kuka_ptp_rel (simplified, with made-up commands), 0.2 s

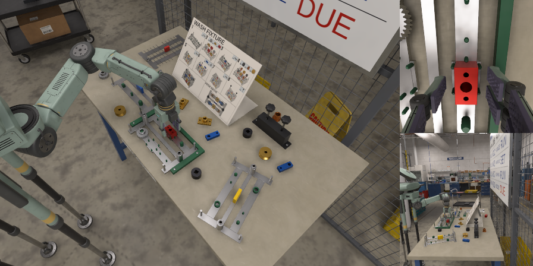R joints -34 103 84 107 -104 -92 15, 665 -174 44, 0 0 -100, 100 0 0, 52. Torso joints 610. Base. Camera 325 -774 958, 37 45 -81, 76 -64 0

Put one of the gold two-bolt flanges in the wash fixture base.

PTP_REL {A1 1.45, A2 1.93, A3 -0.54, A4 -4.13, A5 -1.87, A6 -1.06, A7 -0.19}
